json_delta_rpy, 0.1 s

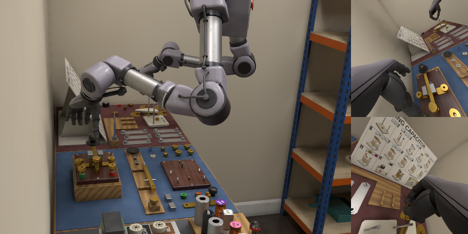R 344 -332 159, 6 -14 -99, 100 0 6, 7, tips 16 36 123, 21 56 124, 5 58 125, -12 43 56, -28 41 50. L 369 289 210, 3 -4 -100, -64 77 -5, 96, tips 15 12 123, 26 -105 124, 5 -106 125, -16 -106 122, -40 -102 103. Base. Camera -83 1491 721, 14 -93 -34, -98 -17 5

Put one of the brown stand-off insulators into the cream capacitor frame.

{"right": {"position": {"x": -12.9, "y": 8.1, "z": -1.5}, "grip": 0.00}}
